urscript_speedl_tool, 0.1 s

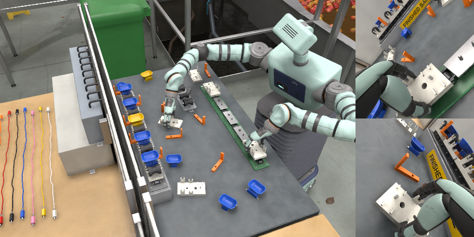R -56 1034 1103, 0 100 0, -33 0 -94, 70, tips 13 -2 105, 18 81 105, 4 80 105. L 308 1004 897, 0 100 0, 95 -1 32, 50, tips 12 -9 105, 17 -71 105, 3 -71 105. Base. Camera 1904, -1 68 73, 100 2 0

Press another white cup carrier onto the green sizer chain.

speedl(in_tool([0.005, 0.006, 0.004, 0.00, 0.00, 0.00]), a=5) # right
rq_move(35) # right
set_thumb([0.000, 0.000, 0.000]) # right
set_index([0.000, 0.000, 0.000]) # right
set_middle([0.000, 0.000, 0.000]) # right
speedl(in_tool([-0.008, -0.001, 0.000, 0.00, 0.00, 0.00]), a=5) # left
rq_move(145) # left
set_thumb([0.000, 0.000, 0.000]) # left
set_index([0.000, 0.000, 0.000]) # left
set_middle([0.000, 0.000, 0.000]) # left
set_base([0.000, 0.000, 0.00])
